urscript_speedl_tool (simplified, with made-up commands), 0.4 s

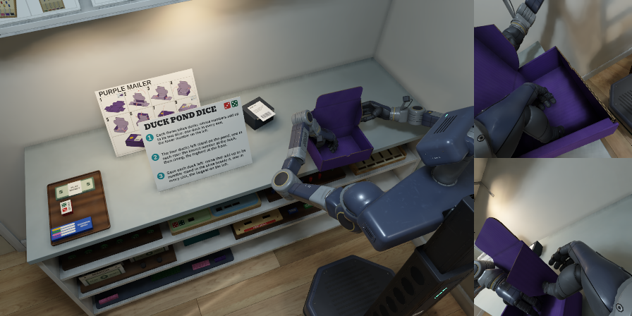R 514 1160 1190, -92 26 -31, -32 0 95, 34, tips 15 20 124, 21 69 125, 4 69 125, -12 68 122, -27 74 110. L 377 1271 1077, 8 99 -14, -94 2 -34, 50, tips 15 -15 125, 21 -80 125, 4 -79 125, -13 -80 121, -27 -81 110. Base. Camera 1290, -1 77 64, 100 1 0

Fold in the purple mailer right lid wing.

right: speedl(in_tool([0.006, 0.004, 0.031, -0.03, 0.00, 0.01]), a=5)
right: rq_move(201)
right: set_thumb([-0.001, 0.005, 0.001])
right: set_index([0.000, -0.016, 0.000])
right: set_middle([0.000, -0.016, 0.000])
right: set_ring([0.000, -0.020, -0.001])
right: set_little([0.000, -0.015, 0.000])
left: speedl(in_tool([0.000, 0.000, 0.000, 0.00, 0.00, 0.00]), a=5)
left: rq_move(115)
left: set_thumb([0.002, 0.000, -0.001])
left: set_index([0.000, 0.000, 0.000])
left: set_middle([0.000, 0.000, 0.000])
left: set_ring([0.000, 0.000, 0.000])
left: set_little([0.000, 0.000, 0.000])
set_base([0.000, 0.000, 0.000])
